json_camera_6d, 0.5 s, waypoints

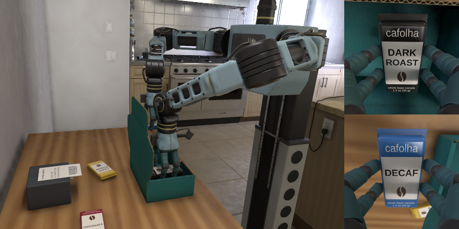R -75 38 1082, -5 96 29, 37 29 -88, 51, tips 19 -33 131, 19 33 131, -19 33 131, -19 -34 131. L -25 177 871, -6 96 29, 37 29 -88, 51, tips 19 34 131, 19 -33 131, -19 -33 131, -19 34 131. Base. Camera 484, 5 -96 -29
{"right": {"position": [-0.075, 0.038, 1.082], "rotation": [0.929, -0.060, 0.364, 0.365, 0.289, -0.885], "gripper": 0.051, "thumb": [0.019, -0.033, 0.131], "index": [0.019, 0.033, 0.131], "middle": [-0.019, 0.033, 0.131], "ring": [-0.019, -0.034, 0.131]}, "left": {"position": [-0.025, 0.177, 0.871], "rotation": [0.927, -0.058, 0.371, 0.371, 0.290, -0.882], "gripper": 0.051, "thumb": [0.019, 0.034, 0.131], "index": [0.019, -0.033, 0.131], "middle": [-0.019, -0.033, 0.131], "ring": [-0.019, 0.034, 0.131]}, "base": [0.000, 0.000, 0.000]}

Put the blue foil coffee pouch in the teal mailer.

{"right": {"position": [-0.075, 0.038, 1.083], "rotation": [0.929, -0.060, 0.364, 0.366, 0.289, -0.885], "gripper": 0.036, "thumb": [0.019, -0.032, 0.131], "index": [0.019, 0.030, 0.130], "middle": [-0.019, 0.029, 0.130], "ring": [-0.019, -0.030, 0.131]}, "left": {"position": [-0.027, 0.216, 0.883], "rotation": [0.927, -0.059, 0.370, 0.370, 0.289, -0.883], "gripper": 0.036, "thumb": [0.019, 0.033, 0.130], "index": [0.019, -0.030, 0.130], "middle": [-0.019, -0.030, 0.130], "ring": [-0.019, 0.030, 0.130]}, "base": [0.000, 0.000, 0.000]}
